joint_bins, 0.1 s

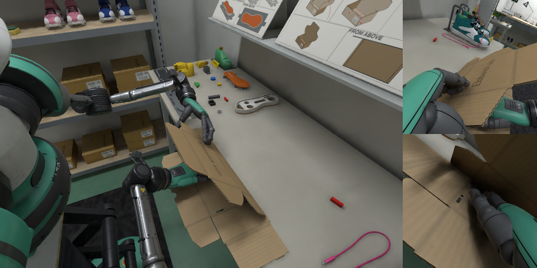R joints 50 26 -83 120 -8 -85 80, 418 51 801, 28 9 -96, 95 13 29, 30, tips 55 104 75, 26 143 97, 4 154 102, -18 145 98, -39 122 87. L joints 40 46 -27 93 116 -79 -6, 448 128 936, -58 -60 -54, -69 73 -7, 96, tips 15 12 123, 21 -106 124, 4 -105 125, -13 -108 121, -28 -105 102. Torso joints 220. Base. Camera 305 -367 1371, 27 72 -64, 92 -38 -4

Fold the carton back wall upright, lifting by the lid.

128 128 128 128 128 128 128 71 128 128 128 128 128 128 128 128 128 128 128 128 128 128 128 122 130 129 132 127 130 121 255 128 128 128 128 128 128 128 127 129 128 128 128 128 128 128 128 128 128 128
